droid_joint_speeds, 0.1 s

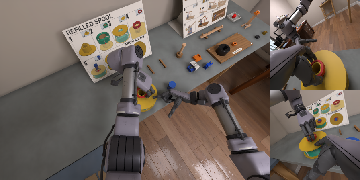R joints 48 -19 33 52 -74 -19, 557 143 57, -57 62 -54, 74 67 -3, 71, tips 15 -12 123, 26 105 125, 5 43 74, -11 40 66, -27 38 60. L joints 55 8 44 42 -109 -101, 604 256 79, 0 -1 -100, 25 97 -1, 52, tips 15 -13 124, 23 -79 125, 5 -80 125, -12 -43 56, -28 -40 51. Torso joints 545. Base. Camera 369 246 646, 39 7 -92, 16 -99 -1

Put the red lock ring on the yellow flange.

[0.00, 0.00, -0.01, 0.00, 0.00, 0.00, 0.27, 0.000, 0.000, 0.000, 0.000, 0.011, 0.000, 0.000, 0.000, 0.000, 0.000, 0.000, 0.000, 0.000, 0.000, 0.000, -0.05, 0.00, 0.15, 0.02, -0.03, 0.10, 0.60, 0.000, 0.085, 0.010, 0.000, -0.040, 0.005, 0.000, -0.040, 0.005, 0.000, 0.000, 0.000, 0.000, 0.000, 0.000, -0.001, 0.000, 0.000, 0.00]
